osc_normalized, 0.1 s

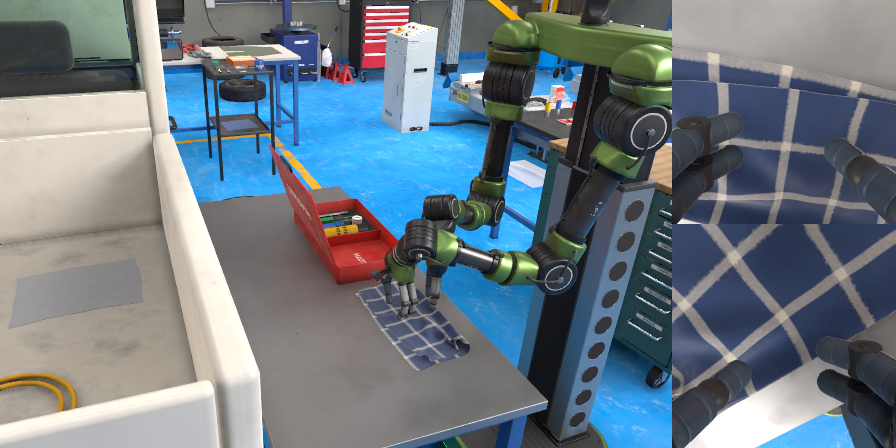R 426 47 883, 0 0 -100, -47 -88 0, 41, tips 0 -29 145, 12 28 146, -12 28 147. L 533 50 883, 0 0 -100, 11 -99 0, 50, tips 0 34 145, 12 -33 146, -12 -33 146. Base. Camera 1128 1123 1703, -33 -84 -44, -93 36 2

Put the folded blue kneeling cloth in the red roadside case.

[-0.004, -0.004, -0.059, 0.000, 0.000, 0.000, 0.35, 0.000, 0.000, 0.000, 0.000, 0.000, 0.000, 0.000, 0.000, 0.000, 0.000, 0.002, -0.059, 0.000, 0.000, 0.000, 0.20, 0.000, 0.000, 0.000, 0.000, 0.000, 0.000, 0.000, 0.000, 0.000, 0.000, 0.000, 0.000]
